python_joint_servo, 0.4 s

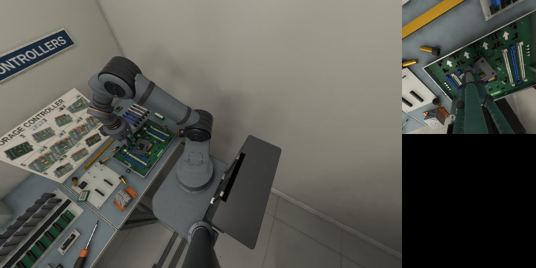R joints 66 -87 41 100 -10 44 -8, 493 2 49, 2 2 -100, 29 -96 -2, 20. Torso joints 791. Base. Camera -27 110 751, 25 -44 -86, -87 -49 0
arm.servo_j([1.149, -1.514, 0.721, 1.742, -0.175, 0.764, -0.146])
arm.gripper.move(0.020)
torso.move(0.791)
base.move(0.000, 0.000, 0.000)

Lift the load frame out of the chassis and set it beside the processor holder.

arm.servo_j([1.149, -1.515, 0.778, 1.738, -0.156, 0.702, -0.131])
